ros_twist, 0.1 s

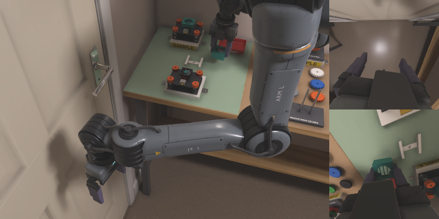R 290 -309 68, 0 0 -100, 100 4 1, 48. L 330 381 71, 0 0 -100, 0 -100 0, 94. Base. Camera -23 729 852, 33 -61 -72, -88 -47 0

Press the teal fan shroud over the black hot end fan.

right_twist: {linear: {x: 0.038, y: 0.120, z: 0.035}, angular: {x: -0.01, y: 0.00, z: -1.98}}
right_gripper: {position: 0.037}
left_twist: {linear: {x: 0.000, y: 0.000, z: 0.000}, angular: {x: 0.00, y: 0.00, z: 0.00}}
left_gripper: {position: 0.094}
cmd_vel: {linear: {x: 0.000, y: 0.000}, angular: {z: 0.00}}
